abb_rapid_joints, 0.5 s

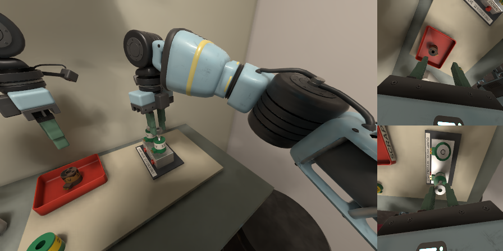R joints 144 -2 -84 52 101 -106 -167, 591 15 160, -1 0 -100, 69 -73 0, 25. L joints 149 41 -87 86 107 -109 3, 551 253 182, -1 0 -100, -71 -71 1, 58. Torso joints 260. Base. Camera 246 -17 364, 85 -16 -51, -19 -98 0
T_ROB_R: MoveAbsJ [143.8,-1.7,-83.7,52.0,101.2,-105.6,-167.2], vmax, fine, tool0;
T_ROB_R: g_MoveTo 25.0;
T_ROB_L: MoveAbsJ [148.6,41.0,-86.8,85.6,106.7,-109.1,3.1], vmax, fine, tool0;
T_ROB_L: g_MoveTo 58.1;
Set_torso [259.9];
Set_base [0.0,0.0,0.0];

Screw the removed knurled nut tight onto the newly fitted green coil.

T_ROB_R: MoveAbsJ [142.3,-0.9,-83.9,54.3,100.3,-104.3,-166.0], vmax, fine, tool0;
T_ROB_R: g_MoveTo 15.2;
T_ROB_L: MoveAbsJ [148.6,41.0,-86.8,85.6,106.7,-109.3,3.1], vmax, fine, tool0;
Set_base [-0.1,-0.1,0.0];
